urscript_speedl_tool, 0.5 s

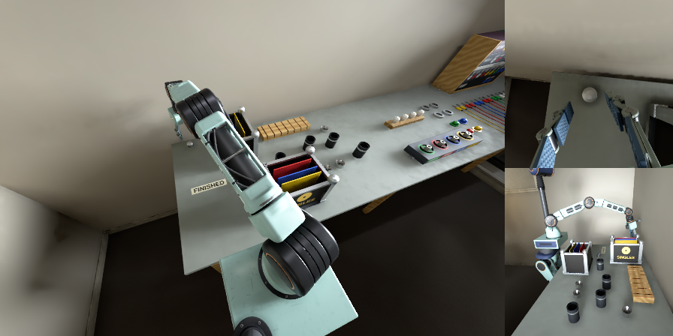R -350 594 701, -20 95 23, 75 0 66, 60. Base. Head -20 52. Camera 698, 0 79 62, 100 0 0

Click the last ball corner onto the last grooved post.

speedl(in_tool([-0.008, 0.001, 0.029, 0.00, 0.00, 0.00]), a=5)
rq_move(144)
set_base([0.000, 0.000, 0.000])
set_head([0.00, 0.00])
